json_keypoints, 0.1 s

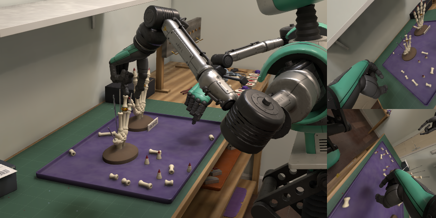R 412 -155 93, 30 0 -95, 7 100 2, 10, tips 15 29 124, 15 65 126, 7 43 74, -10 40 66, -21 39 59. L 460 300 304, 0 -1 -100, -94 33 0, 10, tips 15 -29 125, 15 -65 126, 6 -43 74, -10 -41 66, -22 -39 60. Base. Camera -6 1385 644, 31 -90 -31, -94 -34 3
{"right": {"points": [375.8, -154.3, 207.1, 411.1, -169.8, 92.5, 413.2, -139.7, 93.1], "thumb": [14.8, 29.0, 124.3], "index": [15.2, 64.9, 125.8], "middle": [6.7, 43.3, 73.8], "ring": [-9.8, 40.5, 65.7], "little": [-20.9, 39.0, 59.1]}, "left": {"points": [459.5, 300.3, 424.2, 445.4, 304.6, 304.2, 473.8, 294.6, 304.3], "thumb": [15.1, -29.0, 124.6], "index": [15.3, -64.7, 125.9], "middle": [6.4, -43.4, 74.3], "ring": [-10.3, -40.5, 65.8], "little": [-21.5, -38.8, 59.7]}, "base": [0.0, 0.0, 0.000]}

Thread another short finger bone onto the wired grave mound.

{"right": {"points": [382.9, -173.4, 200.1, 398.0, -188.7, 81.1, 398.3, -158.1, 81.1], "thumb": [14.8, 29.1, 124.3], "index": [15.1, 65.1, 124.9], "middle": [6.6, 43.5, 73.5], "ring": [-9.9, 40.5, 65.9], "little": [-21.4, 39.3, 59.3]}, "left": {"points": [460.0, 300.3, 424.0, 445.5, 304.8, 304.0, 474.4, 294.6, 304.0], "thumb": [15.5, -29.1, 124.5], "index": [15.1, -64.5, 125.9], "middle": [6.1, -43.1, 73.6], "ring": [-10.4, -39.9, 65.6], "little": [-20.7, -38.8, 59.8]}, "base": [0.1, -0.1, 0.000]}
